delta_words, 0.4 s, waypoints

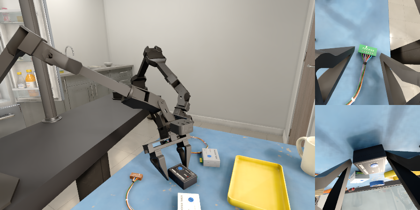R 45 339 440, 26 87 -42, 83 2 55, 66. L 28 342 639, -40 78 -48, -76 2 65, 51. Camera 356, -1 29 96, 100 3 0

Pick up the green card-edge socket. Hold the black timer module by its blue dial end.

R right 2 away 1 tipright 1 close 8 L down 1 tipaway 0 close 8
